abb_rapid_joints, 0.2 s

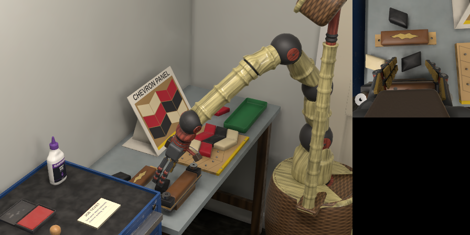R joints -52 6 25 97 -27 39 67, 464 427 65, 38 3 -92, 7 -100 -1, 86. Torso joints 23. Camera -486 1854 1268, 47 -74 -49, -85 -53 0
MoveAbsJ [-51.9,6.3,24.6,97.2,-26.6,38.9,67.2], vmax, fine, tool0;
g_MoveTo 85.7;
Set_torso [22.7];

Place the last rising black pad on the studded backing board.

MoveAbsJ [-51.6,6.3,24.7,97.2,-25.9,38.5,66.7], vmax, fine, tool0;
